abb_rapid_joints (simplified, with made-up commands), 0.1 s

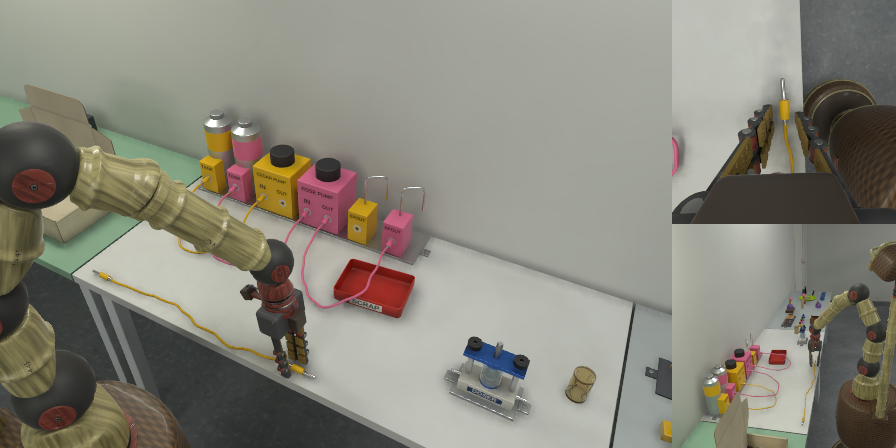R joints 34 -7 30 117 -6 37 62, 363 -247 22, 1 -8 -100, -100 3 -2, 33. Torso joints 46. Base. Camera -202 -669 954, 68 38 -63, 48 -88 0
MoveAbsJ [34.2,-6.9,29.9,116.8,-5.9,36.9,62.2], v10, fine, tool0;
g_MoveTo 32.8;
Set_torso [45.7];
Set_base [0.0,0.0,0.0];

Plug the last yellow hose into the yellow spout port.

MoveAbsJ [34.0,-6.6,30.2,116.8,-6.7,36.8,63.1], v30, fine, tool0;
g_MoveTo 0.0;
